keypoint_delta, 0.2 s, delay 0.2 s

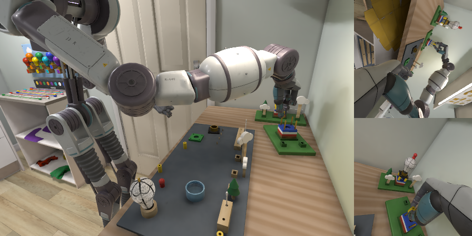R 400 297 676, 5 100 3, 83 -6 56, 0, tips 21 44 153, 24 72 154, 9 55 79. L -96 269 869, 10 -62 -77, -60 -66 45, 119, tips 21 14 152, 30 -130 154, 6 -130 154. Base. Camera 415, -3 40 92, 100 7 0

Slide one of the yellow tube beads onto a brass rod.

R500510500t500506498i501494498m500500500 L500500500t500500500 B500500500
